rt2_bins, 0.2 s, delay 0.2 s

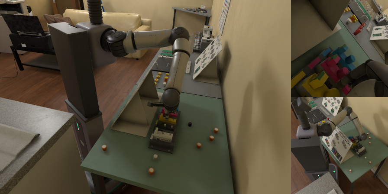R 124 -454 900, -1 0 -100, 86 51 -1, 10, tips 14 23 104, 13 52 106, 5 38 53, -8 36 47. Base. Camera -425 -857 1465, 58 60 -56, 73 -69 2

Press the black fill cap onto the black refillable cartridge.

0 140 121 138 128 128 133 182 127 129 128 127 127 129 128 128 132 128 129 130 128 128 128
